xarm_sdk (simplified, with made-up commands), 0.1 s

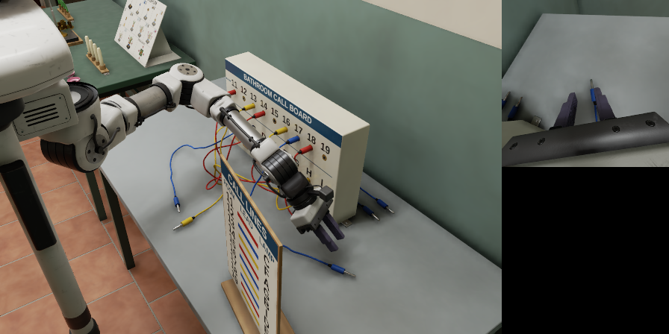R 686 -329 88, 31 -59 -75, -90 -44 -2, 32. Base. Camera 104 -848 885, 44 66 -60, 82 -57 -2
arm.set_servo_cartesian([686.1, -329.1, 87.8, -178.4, -41.4, -64.8])
arm.set_gripper_position(249)
base.move(0.0, 0.0, 0.0)

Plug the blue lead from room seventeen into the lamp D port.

arm.set_servo_cartesian([687.0, -341.4, 51.4, -178.7, -41.9, -67.3])
base.move(0.2, 0.0, 0.0)
